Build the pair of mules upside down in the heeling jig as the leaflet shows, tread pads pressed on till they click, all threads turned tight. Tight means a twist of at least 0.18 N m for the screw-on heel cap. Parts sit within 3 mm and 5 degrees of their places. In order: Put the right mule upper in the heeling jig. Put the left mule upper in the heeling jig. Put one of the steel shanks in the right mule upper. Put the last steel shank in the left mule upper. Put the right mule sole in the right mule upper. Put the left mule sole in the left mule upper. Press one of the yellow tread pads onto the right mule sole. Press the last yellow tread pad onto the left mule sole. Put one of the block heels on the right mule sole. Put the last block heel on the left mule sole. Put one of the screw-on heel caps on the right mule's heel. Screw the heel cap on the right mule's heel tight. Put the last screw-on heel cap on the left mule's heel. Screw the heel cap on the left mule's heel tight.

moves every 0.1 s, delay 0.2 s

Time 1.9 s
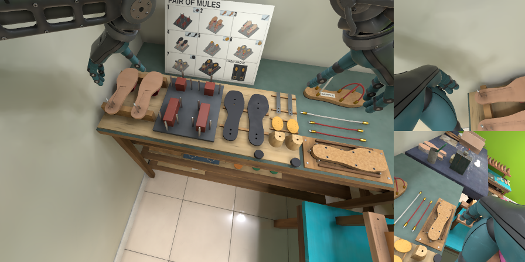C562 R579573312495599509595507469096t515488623i521606624m504606625r487607622e596513235 L449593346506600508598493516096t515512623i521394624m504394625r487393622e411527281 E511562

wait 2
R498503501500500502500
R495507502501499505500
R491511503501499508500
R488515503501499510500
R484519504502499513500e508508502
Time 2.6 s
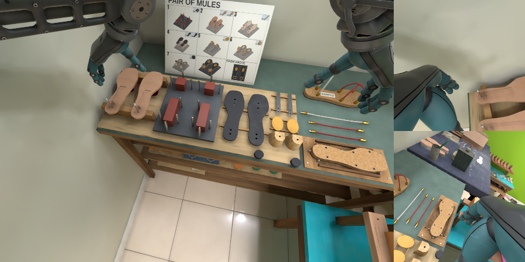C562 R578575313492599510595510469096t515488623i521606624m504606625r487607622e597514235 L449593346506600508598493516096t515512623i521394624m504394625r487393622e411527281 E511562

R480521505503499517500e510509501
R476522506503500520500e513512501
R472522506504501523500e516516502
R468521507504502526500e517518501
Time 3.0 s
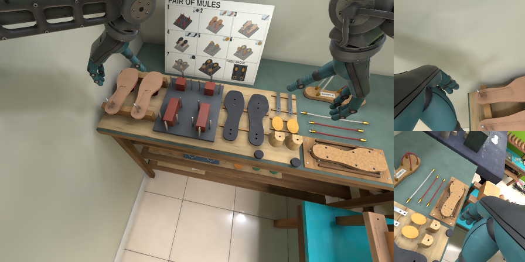C562 R570583315470595513590532471096t515488623i521606624m504606625r487607622e600517236 L449593346506600508598493516096t515512623i521394624m504394625r487393622e411527281 E511562

R466518507505503528500e518520500
R464513508505506530500e520522499
R464507510505509532500e521524498
R467501512505511534500e522526496
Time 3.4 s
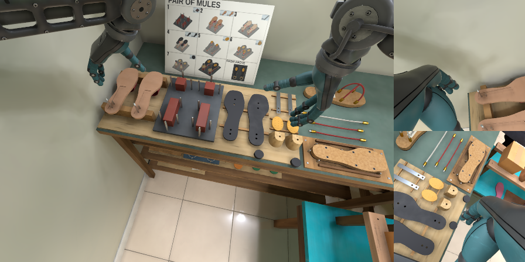C562 R554591319438576520571565472096t515488623i521606624m504606625r487607622e607525237 L449593346506600508598493516096t515512623i521394624m504394625r487393622e411527281 E511562

R471495514506514536500e522528494
R478489517505518537500e523529491
R487483521504521537500e522529489
R499479524503524537500e522531487
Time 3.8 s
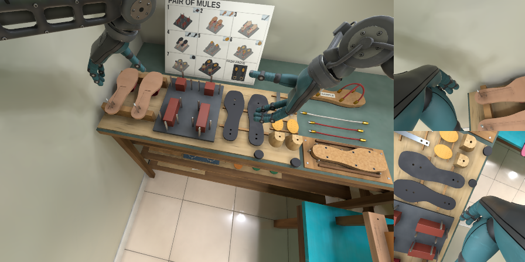C562 R540589325415536538525592469096t515488623i521606624m504606625r487607622e616535236 L449593346506600508598493516096t515512623i521394624m504394625r487393622e411527281 E511562

R511478526502527537500e521531485
R522479528500530537500e519530484
R527481528496532537500e515530487
R525486526492530536500e510527492
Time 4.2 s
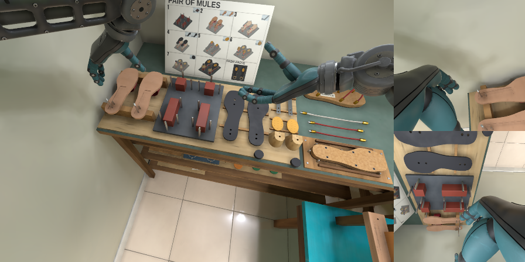C562 R542578336428491568464590475096t515488623i521606624m504606625r487607622e624547231 L449593346506600508598493516096t515512623i521394624m504394625r487393622e411527281 E511562

R514493521489524533500e504520499
R502499517486519530500e499515506
R494505515484515527500e496515511
R490511512482513525500e494513513
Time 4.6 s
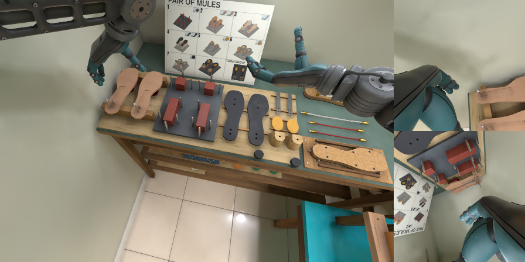C562 R551573348469476592419557488096t515488623i521606624m504606625r487607622e628557228 L449593346506600508598493516096t515512623i521394624m504394625r487393622e411527281 E511562

R489517510480512523500
R488522507478511522500
R488525504476510521500e493515512
R492528501475511519500e495515509
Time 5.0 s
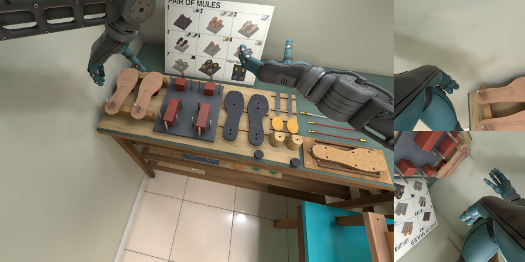C562 R549579353494496600403522495096t515488623i521606624m504606625r487607622e626563233 L449593346506600508598493516096t515512623i521394624m504394625r487393622e411527281 E511562

R499529498472513519500e497513505
R510528496470516519500e500512500
R523527493468519519500e502510497
R533522490468521518500e505510492
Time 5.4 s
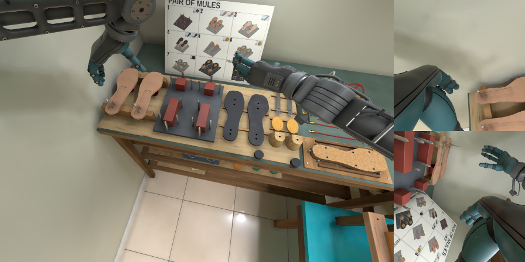C562 R547593353507534594401493510096t515488623i521606624m504606625r487607622e624569236 L449593346506600508598493516096t515512623i521394624m504394625r487393622e411527281 E511562

R536518485469521517500e506509490
R534514481471519515500e507507488
R531512478473517514500e507505488
R526509476475515513500e506505489
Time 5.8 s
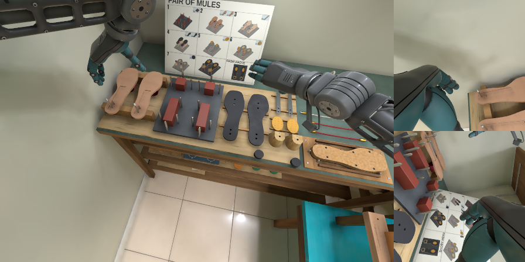C562 R561603347516575565412481544096t515488623i521606624m504606625r487607622e626573233 L449593346506600508598493516096t515512623i521394624m504394625r487393622e411527281 E511562

R522507475477513511500e506503489
R517505476480511510500e505504490
R515503477482510509500e504503492
R511501479484508508500e503501494
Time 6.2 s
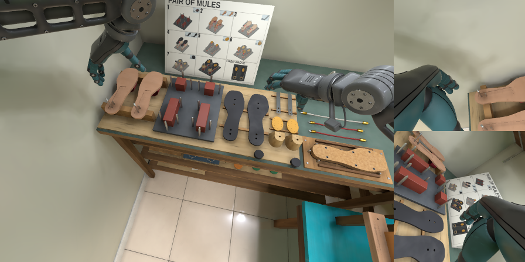C562 R570607336512593535426485565096t515488623i521606624m504606625r487607622e629575228 L449593346506600508598493516096t515512623i521394624m504394625r487393622e411527281 E511562

R509500482486506506500e503500494
R507499485489505505500e502503495
R505499488492503504500
R503499491494502503500
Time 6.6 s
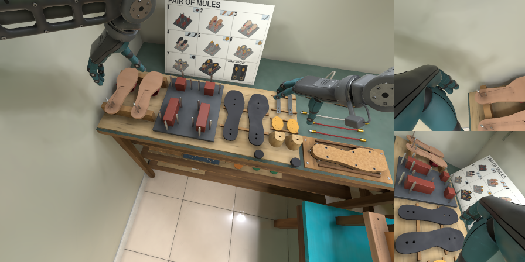C562 R575608326502600509436494577096t515488623i521606624m504606625r487607622e630576225 L449592346506600508598493516096t515512623i521394624m504394625r487393622e411527281 E511562

R502499495496501501500
hold
hold
hold
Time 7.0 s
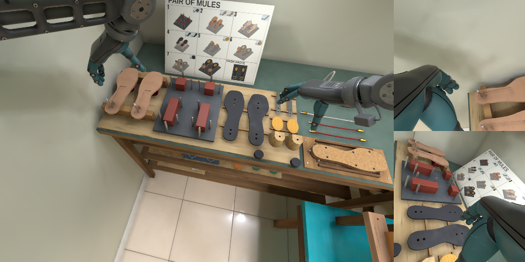C562 R576608322499600502439498579096t515488623i521606624m504606625r487607622e631576224 L449593346506600508598493516096t515512623i521394624m504394625r487393622e411527281 E511562

hold
L502501500500502500500
L506502500499506499500
L510504501498511499500
L514505501497516499500
L519506500496520499500
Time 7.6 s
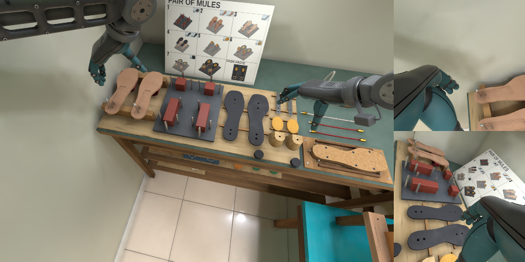C562 R576608322499600501439498579096t515488623i521606624m504606625r487607622e631576224 L450593346506600507599493512096t515512623i521394624m504394625r487393622e411527281 E511562

L523507499496524499500
L527508499496529499500
L531509497495533499500e501508505
L536510495495537500500e502510506
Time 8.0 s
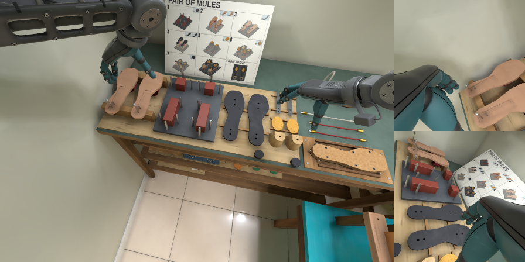C562 R576608322499600501439498579096t515488623i521606624m504606625r487607622e631576224 L457596346509600500598491485096t515512623i521394624m504394625r487393622e412528282 E511562

L539511492495540501500e502510506
L544512488495544501500e503512507
L548514483495547500500e503516509
L554517475494550498500e501521510
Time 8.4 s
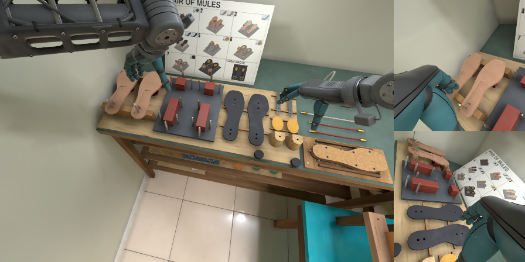C562 R576608322499600501438498579096t515488623i521606624m504606625r487607622e631576224 L470599344506599489582489444096t515512623i521394624m504394625r487393622e414532284 E511562

L559520466494551495500e500531513
L560521459494549492500e497538513
L554517456495543488500e497544512
L546512457495535486500e494545509
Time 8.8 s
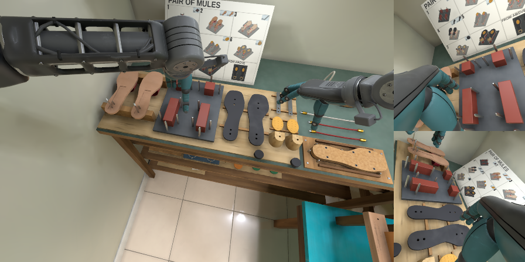C562 R576608322499600501439498579096t515488623i521606624m504606625r487607622e631576224 L494607333495598479517480403096t515512623i521394624m504394625r487393622e415541289 E511562

L538506461496530484500e494545506
L533501464497526484500e493543503
L527496468498523483500e492541501
L522492473500521483500e493539498
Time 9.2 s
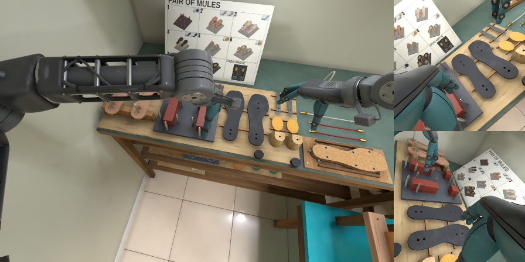C562 R576608322499600501438498579096t515488623i521606624m504606625r487607622e631576224 L514612315500597475460477411096t515512623i521394624m504394625r487393622e413559293 E511562

L516489478502518484500e493536496
L512488481503515485500e492536494
L509488485503512486500e492532493
L506489489504510488500e493527493
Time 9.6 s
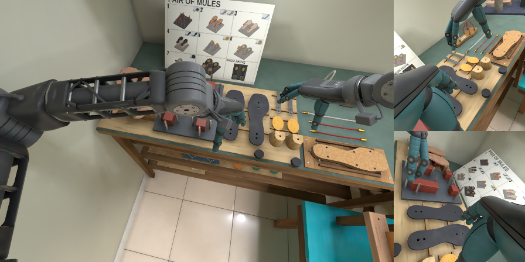C562 R572607322499600502438498578096t515488623i521606624m504606625r487607622e627576224 L520609303512595473433488427096t515512623i521394624m504394625r487393622e407574290 E511562

L504489493504508489500e493523493
R500500500 L502491495504506491500e496518494
L501493496503505493500e497514495
L500494497502503494500e497512495
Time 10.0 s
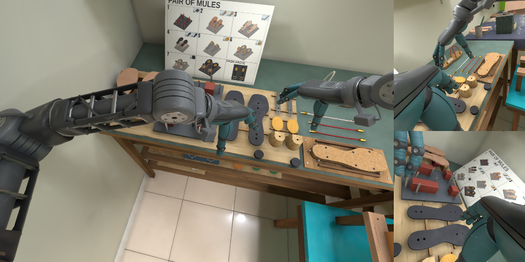C562 R576608322499600501438498579096t515488623i521606624m504606625r487607622e631576224 L528604298527593475420508441096t515512623i521394624m504394625r487393622e408586289 E511562

L500496499501502496500
hold
L500499500
hold
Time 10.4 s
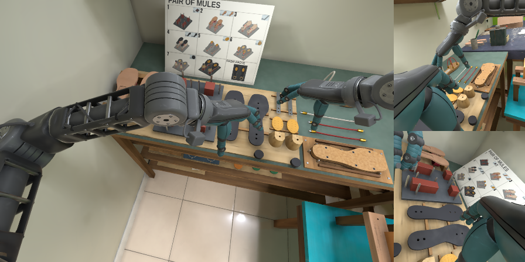C562 R576608322499600502439498579096t515488623i521606624m504606625r487607622e631576224 L529601297534591477418517446096t515512623i521394624m504394625r487393622e406591287 E511562

hold
hold
L500500500501500500500e504510498
Le510524495
Le516533493
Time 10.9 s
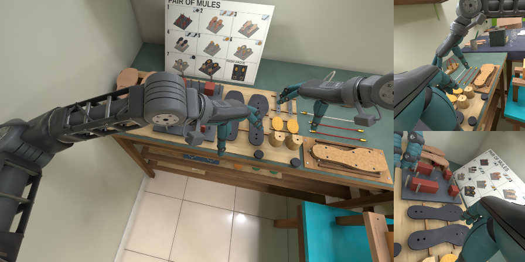C562 R576608322499600502439498579096t515488623i521606624m504606625r487607622e631576224 L529601297534591477418517446096t515512623i521394624m504394625r487393622e406591287 E511562

Le520538490
Le523538488
L500500501e525536487
Le528534485
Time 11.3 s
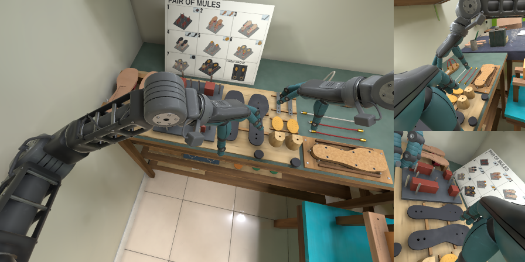C562 R576608322499600501439498579096t515488623i521606624m504606625r487607622e631576224 L529601297534591478418518446096t515512623i521394624m504394625r487393622e412604285 E511562

Le530533483
L500501500e533530481
Le535528480
Le537525479
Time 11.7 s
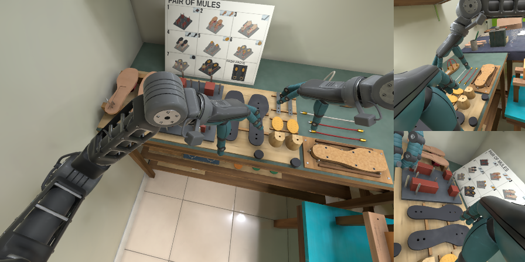C562 R576608322499600502439498579096t515488623i521606624m504606625r487607622e631576224 L529601297534591478418518446096t515512623i521394624m504394625r487393622e424618278 E511562

L500500500500499501500e535520480
Le521511487
L500500500500500500500
hold
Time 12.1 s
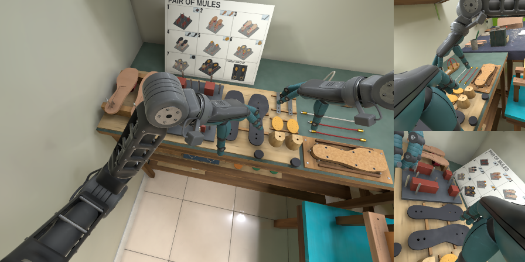C562 R576608322499600501439498579096t515488623i521606624m504606625r487607622e631576224 L529601297534591478418517446096t515512623i521394624m504394625r487393622e438629269 E511562

hold
hold
B500500502
B500500508
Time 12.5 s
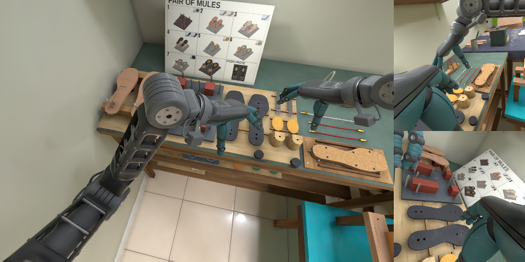C562 R576608322499600501438498579096t515488623i521606624m504606625r487607622e631576224 L529601297534591477418518446096t515512623i521394624m504394625r487393622e440630268 E511562

B500500519
B500500532
B500500544
B500500553
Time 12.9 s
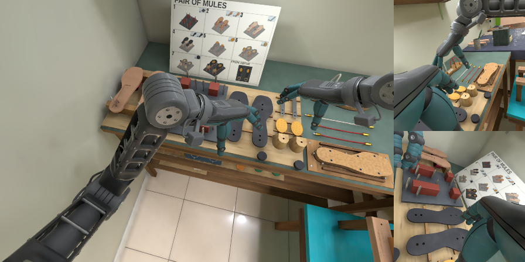C562 R571608323499600501436498577096t515488623i521606624m504606625r487607622e629577225 L524601296535591479419518443096t515512623i521394624m504394625r487393622e437630266 E511562

B500500562
B500500569
B500500575
B500500578
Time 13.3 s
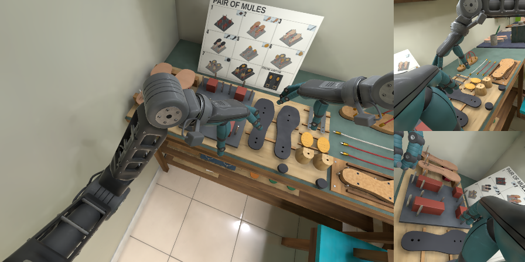C561 R575607327499600501438498579096t515488623i521606624m504606625r487607622e630575229 L528600302534591478418518446096t515512623i521394624m504394625r487393622e439629273 E511562

B500500580
L500500500 B500500580
B500500578
B500500575
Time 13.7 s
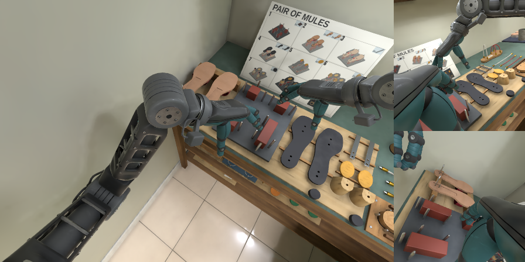C562 R568608327499600501436498577096t515488623i521606624m504606625r487607622e627576227 L522601300535591479420518443096t515512623i521394624m504394625r487393622e436630270 E511562

B500500569
B500500562
B500500554
B500500544
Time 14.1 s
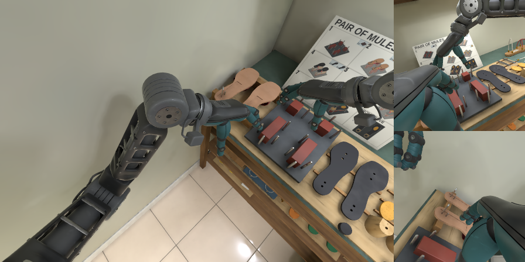C562 R572606329499600501436498577096t515488623i521606624m504606625r487607622e631574229 L526599302535591479419518443096t515512623i521394624m504394625r487393622e440628272 E511562

B500500533
B500500521
B500500510
hold
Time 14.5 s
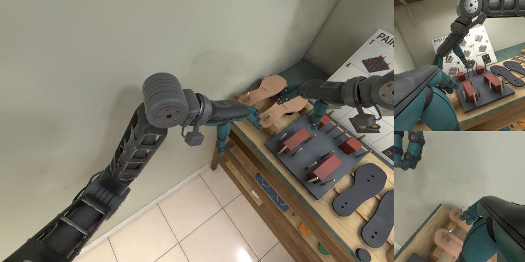C562 R573609325499600501438498578096t515488623i521606624m504606625r487607622e629577226 L526602299535591478418518445096t515512623i521394624m504394625r487393622e438631269 E511562

hold
E499500
E485497
E459492
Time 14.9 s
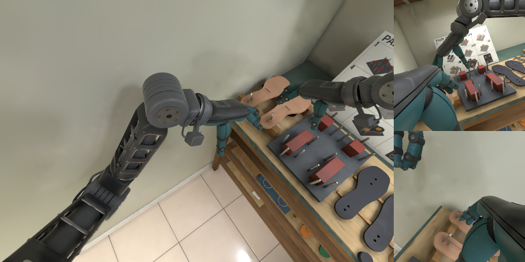C561 R574606325499600501439498579096t515488623i521606624m504606625r487607622e628575226 L526599299534591477417518446096t515512623i521394624m504394625r487393622e437628271 E511562

E424485
E392479
E368475
E358473
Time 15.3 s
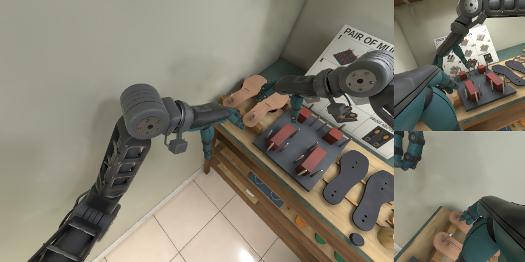C560 R561609333499600501428498570096t515488623i521606624m504606625r487607622e629577243 L518602301537591482426518435096t515512623i521394624m504394625r487393622e434631260 E501559

E363473
E382477
E413483
E449490
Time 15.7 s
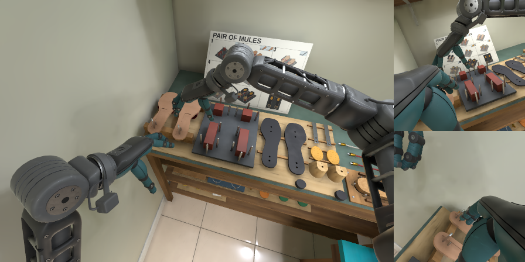C554 R496612351498600500402498519096t515488623i521606624m504606625r487607622e602580313 L477605301541591505473518405096t515512623i521394624m504394625r487393622e429634221 E467553

hold
hold
hold
hold
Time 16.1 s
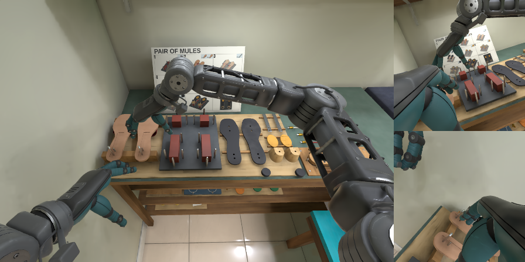C551 R464612341498600500400498491096t515488623i521606624m504606625r487607622e576580334 L460605287537591517501518402096t515512623i521394624m504394625r487393622e436634197 E454550

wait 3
Rr500497501
Ri501500500m501500500r500476499
Ri502500500m502500500r501442481
Ri502500500r502440455
Rr503462449
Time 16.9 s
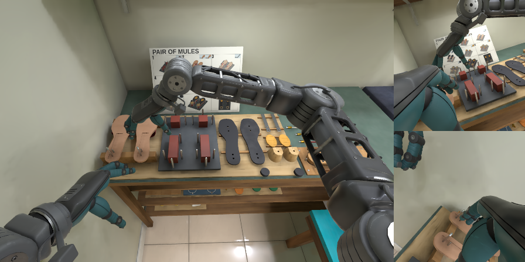C551 R463612340498600500401498490096t515488623i521606624m504606625r487600623e575580334 L459605287537591517502518402096t515512623i521394624m504394625r487393622e436634196 E454550

hold
hold
Rr500500494
R499500501t500508501i501489501m500492500
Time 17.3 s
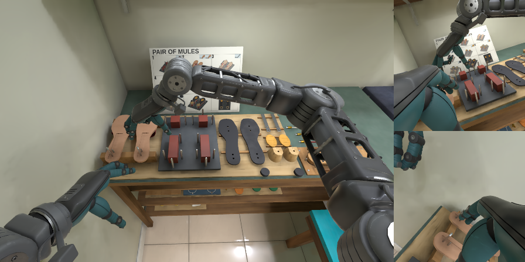C551 R463612340498600500401498490096t515488623i523606624m506606625r490540575e575580334 L459605287537591517502518402096t515512623i521394624m504394625r487393622e436634196 E454550

R497501502t500512501i501485501m500488500r500500498
R495504504t500513501i500487500m500488500
R491511507t500505500i500496500m500490500
R487517510t500505500i500498500m500495500
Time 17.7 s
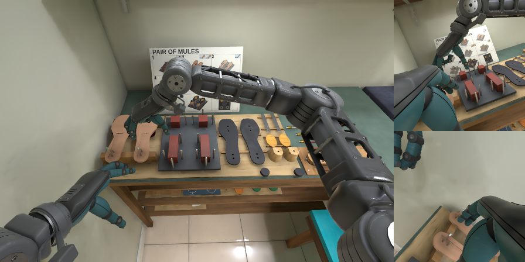C551 R462612341498600500401498490087t515495624i524595626m506599625r490540566e574581334 L459605287537591517502518402096t515512623i521394624m504394625r487393622e436634196 E454550

R483523513i500498500m500499500
R480527516t500512501i500493501m500497500r500500498
R479530517t500502500i500499500m500499500r500501500
R480529515500501501500t500499500i500501500
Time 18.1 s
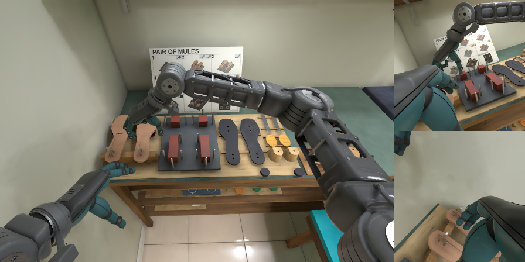C551 R457619345498600500401498490072t515503624i524590625m506591625r490540566e569583334 L459605287537591517502518402096t515512623i521394624m504394625r487393622e436634196 E454550

R484525513r500500501
R488521510
R492516506i500501500
R496512503
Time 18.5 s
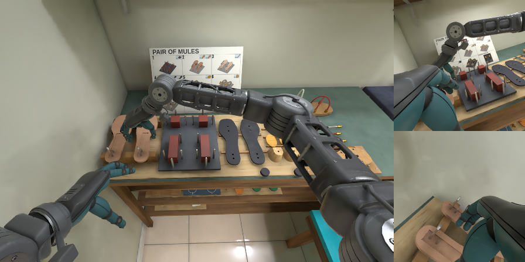C551 R449631351498600499400498491069t515505625i524588626m506589625r490541566e560588334 L459605287537591517502517402096t515512623i521394624m504394625r487393622e436634196 E454550

hold
hold
R499499500
hold
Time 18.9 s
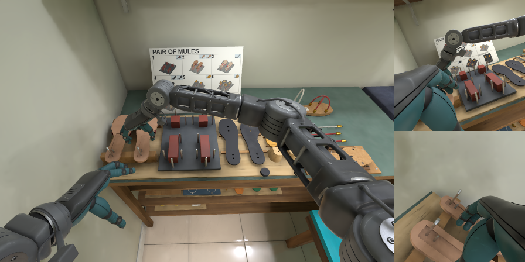C551 R447636353498600499400498491070t515504625i524589626m506590625r490540566e558590333 L459605287537591517502518402096t515512623i521394624m504394625r487393622e436634196 E454550

R499502500
R499506500499499500500
R499511499e499502499
R499514499e500502499
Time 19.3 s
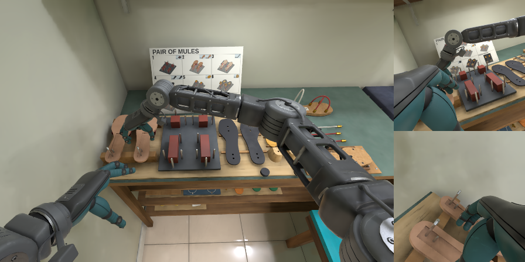C551 R447636353498600500400497491070t515504625i524589626m506590625r490540566e557590333 L459605287537591517502518402096t515512623i521394624m504394625r487393622e436634196 E454550

R500514500
R501512500
R500508500
R500505500
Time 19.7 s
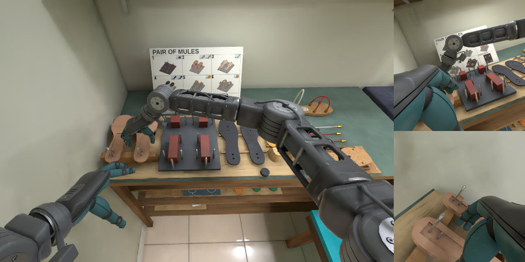C551 R446641353498600499401497490070t515504625i524589626m506590625r490540566e557592333 L459605287537591517502518402096t515512623i521394624m504394625r487393622e436634196 E454550

R500503500
hold
hold
Rt500502500i500498500m501498500
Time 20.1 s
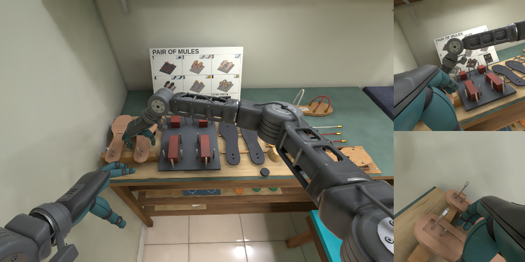C551 R446644353498600499401497490070t515504625i524589626m506590625r490540566e557593332 L459605287537591517502518402096t515512623i521394624m504394625r487393622e436634196 E454550

Rt500504500i500496500m501495500
Rt500504500i500496500m500495500
Rt500504500i500495500m500495500
Rt500504500i500495500m500495500
Rt500504500i500495500m500495500
